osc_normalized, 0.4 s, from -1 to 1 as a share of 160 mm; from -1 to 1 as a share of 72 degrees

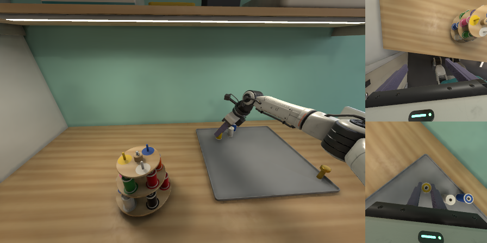R 666 -424 48, 43 20 -88, 42 -91 0, 30. L 370 269 297, 0 0 -100, 0 -100 0, 128. Base. Head -20 30. Camera 155 -31 472, 81 -29 -50, -34 -94 0

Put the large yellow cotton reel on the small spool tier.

[-0.126, 0.311, 0.290, 0.000, -0.002, 0.022, 0.63, 0.000, 0.000, 0.000, 0.000, 0.000, 0.000, -1.00, 0.000, 0.000, 0.000, 0.000, 0.000]
